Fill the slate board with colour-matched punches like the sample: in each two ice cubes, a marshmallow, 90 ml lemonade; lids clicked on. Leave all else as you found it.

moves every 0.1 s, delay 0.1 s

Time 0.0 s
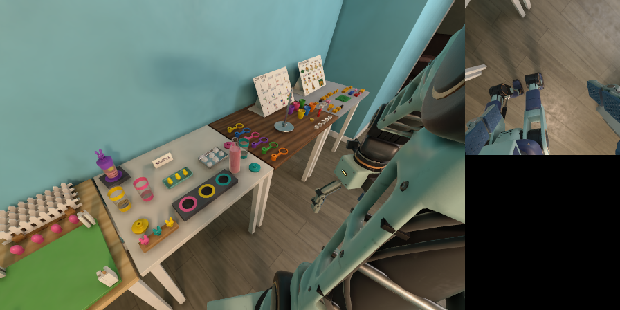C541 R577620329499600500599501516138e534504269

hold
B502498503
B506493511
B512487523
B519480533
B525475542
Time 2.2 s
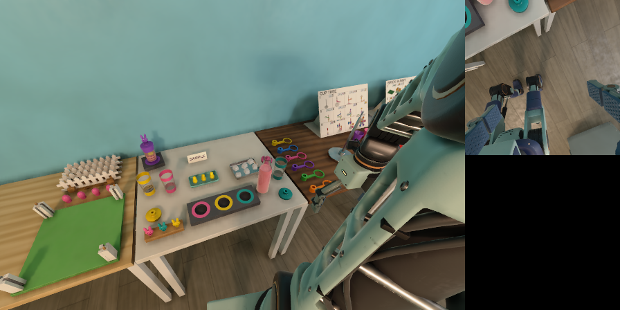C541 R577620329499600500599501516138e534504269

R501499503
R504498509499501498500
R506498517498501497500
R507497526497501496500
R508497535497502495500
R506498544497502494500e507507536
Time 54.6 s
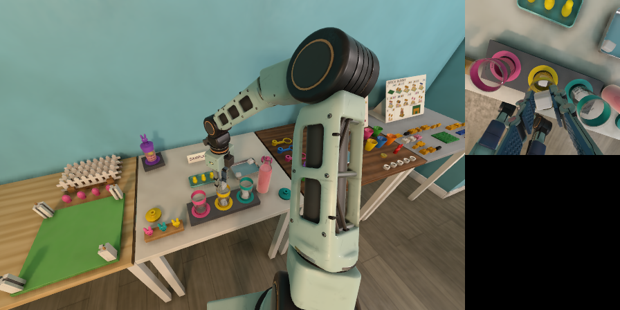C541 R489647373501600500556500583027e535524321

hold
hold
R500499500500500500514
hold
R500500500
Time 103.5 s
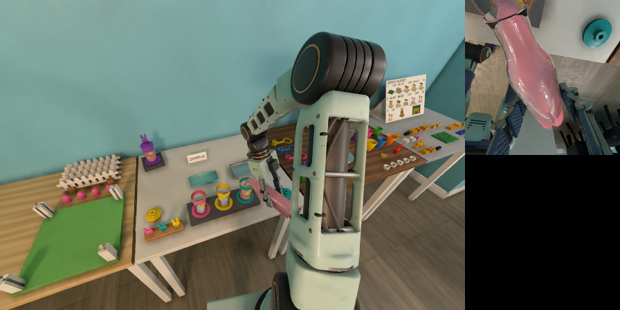C542 R540648358533589470567500574058e536524321

R499498500
R500498500499500499500
R500497500
hold
hold
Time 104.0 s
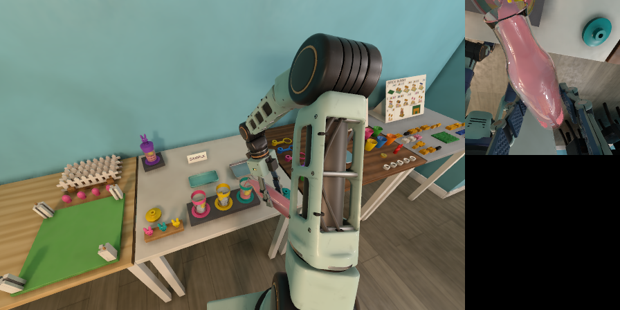C542 R540648358534588469567500574058e535524322

R500499500
R500503500504500504500
R500508500507500508500
R500510500509500510500
R499510501509500509500
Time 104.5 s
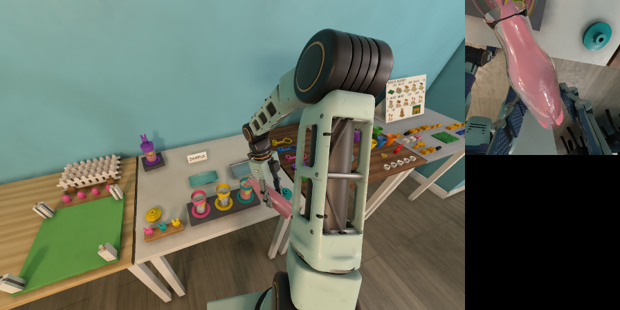C542 R540650358529592474567500574058e537522319

R498507501508500509500
R498503502508500509500
R498502502509500510500
R498501502508500509500
R498500501505500506500
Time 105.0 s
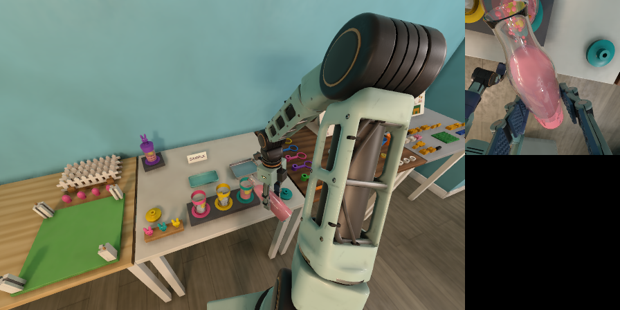C542 R539654359511599490567500574058e543518311

hold
hold
hold
hold
hold
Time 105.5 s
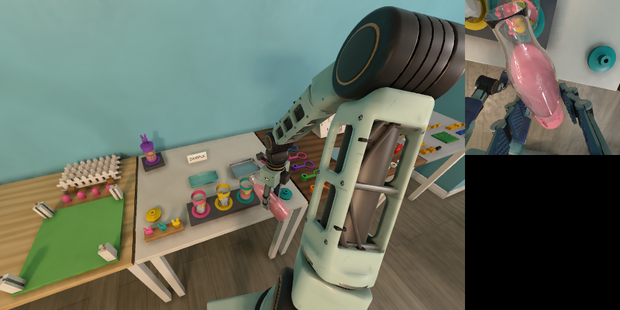C542 R539655360506600494567500574058e545517309

hold
hold
hold
hold
hold
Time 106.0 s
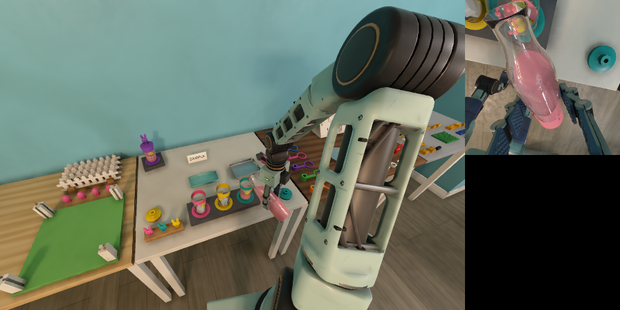C542 R539655360506600494567500574058e545517309

hold
hold
hold
hold
hold
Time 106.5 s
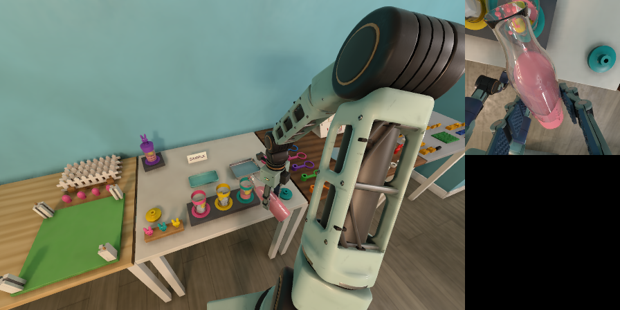C542 R539655360506600494567500574058e545517309

hold
hold
hold
hold
hold
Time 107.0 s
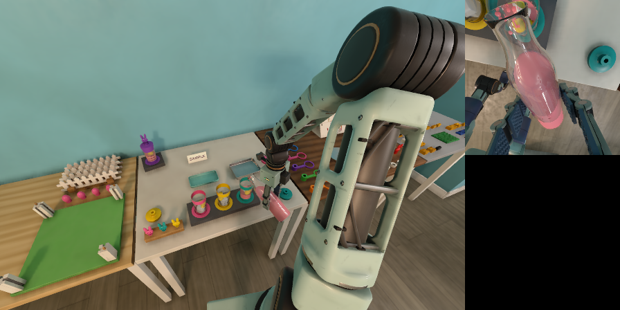C542 R539655360506600494567500574058e545517309

hold
hold
hold
hold
hold
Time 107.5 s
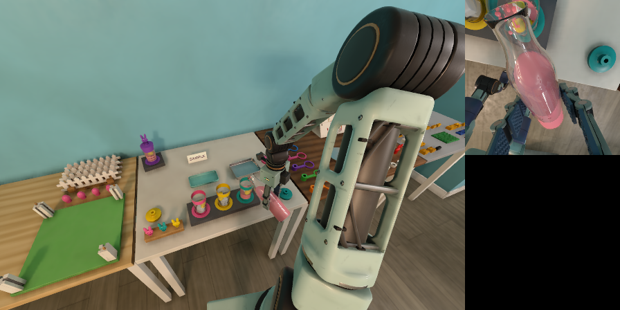C542 R539655360506600494567500574058e545517309

hold
hold
hold
hold
hold
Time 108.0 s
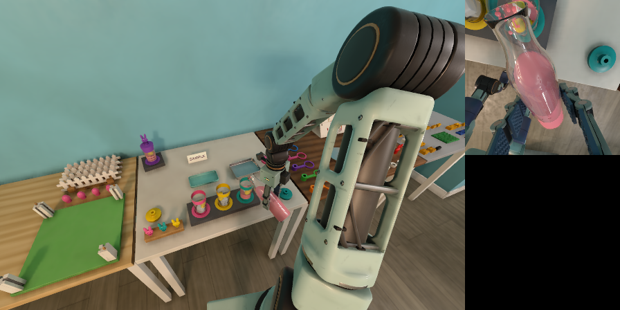C542 R539655360506600494567500574058e545517309

hold
hold
hold
hold
hold
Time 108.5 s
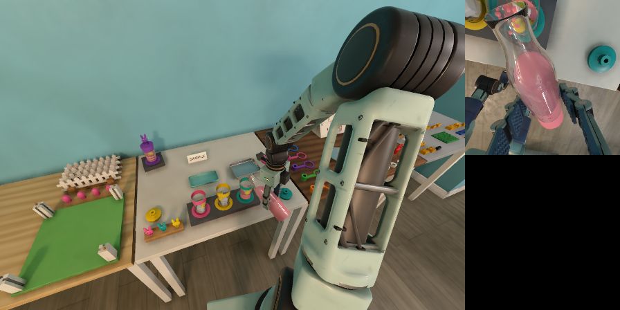C542 R539655360506600494567500574058e545517309

hold
hold
R502497499495500495500
R503496497491500490500
R502494498490500488500
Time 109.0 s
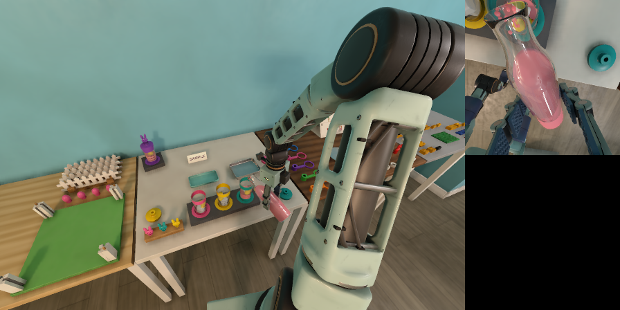C541 R539654359509599491567501574058e544518311

R501492498490500489500
R501489499491500490500
R501489499492500491500
R501490500494500492500
R500492500495500494500
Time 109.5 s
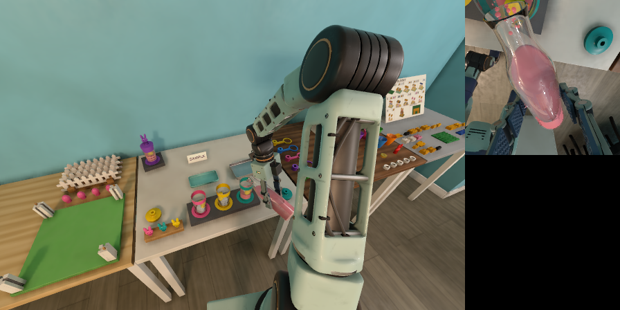C542 R540650358528593474567500574058e537522319

R499494500496500496500
R499496500
R500498500499500499500
hold
R500498500
